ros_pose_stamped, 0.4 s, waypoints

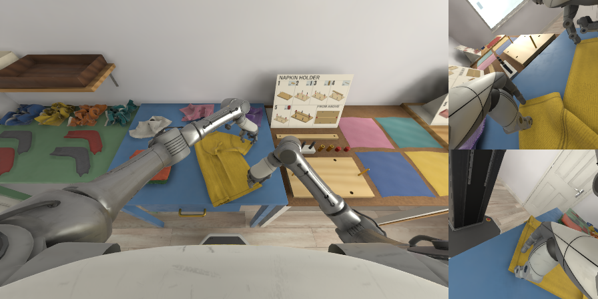R 400 -147 803, 0 0 -100, -38 92 0, 19, tips 15 26 134, 17 75 135, 7 47 80, -11 44 72. L 648 -131 803, -1 0 -100, 22 98 0, 17, tips 15 -26 134, 17 -72 135, 7 -47 80, -11 -43 71. Base. Head 0 54. Camera 128 -2 1450, 58 0 -81, 0 -100 0
right_pose: {position: {x: 0.4004, y: -0.1474, z: 0.8031}, orientation: {x: 0.195, y: -0.981, z: 0.000, w: 0.002}}
right_gripper: {position: 0.0188}
right_thumb: {thumb_x: 0.0146, thumb_y: 0.0262, thumb_z: 0.1341}
right_index: {index_x: 0.0166, index_y: 0.0753, index_z: 0.1352}
right_middle: {middle_x: 0.0067, middle_y: 0.0471, middle_z: 0.0802}
right_ring: {ring_x: -0.0109, ring_y: 0.0435, ring_z: 0.0717}
left_pose: {position: {x: 0.6478, y: -0.1315, z: 0.8026}, orientation: {x: -0.108, y: -0.994, z: -0.001, w: 0.003}}
left_gripper: {position: 0.0173}
left_thumb: {thumb_x: 0.0146, thumb_y: -0.0259, thumb_z: 0.1337}
left_index: {index_x: 0.0167, index_y: -0.0719, index_z: 0.1347}
left_middle: {middle_x: 0.0066, middle_y: -0.0470, middle_z: 0.0798}
left_ring: {ring_x: -0.0110, ring_y: -0.0433, ring_z: 0.0710}
base: {forward: 0.0000, left: 0.0000, turn_left: 0.000}
head: {pan: 0.001, tilt: 0.943}

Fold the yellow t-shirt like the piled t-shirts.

right_pose: {position: {x: 0.4004, y: -0.1464, z: 0.8020}, orientation: {x: 0.194, y: -0.981, z: 0.000, w: 0.002}}
right_gripper: {position: 0.0191}
right_thumb: {thumb_x: 0.0140, thumb_y: 0.0250, thumb_z: 0.1340}
right_index: {index_x: 0.0166, index_y: 0.0762, index_z: 0.1358}
right_middle: {middle_x: 0.0058, middle_y: 0.0472, middle_z: 0.0803}
right_ring: {ring_x: -0.0109, ring_y: 0.0435, ring_z: 0.0719}
left_pose: {position: {x: 0.6477, y: -0.1311, z: 0.8029}, orientation: {x: -0.108, y: -0.994, z: -0.001, w: 0.003}}
left_gripper: {position: 0.0189}
left_thumb: {thumb_x: 0.0146, thumb_y: -0.0259, thumb_z: 0.1347}
left_index: {index_x: 0.0164, index_y: -0.0744, index_z: 0.1356}
left_middle: {middle_x: 0.0066, middle_y: -0.0470, middle_z: 0.0808}
left_ring: {ring_x: -0.0108, ring_y: -0.0433, ring_z: 0.0709}
base: {forward: -0.0001, left: 0.0000, turn_left: 0.000}
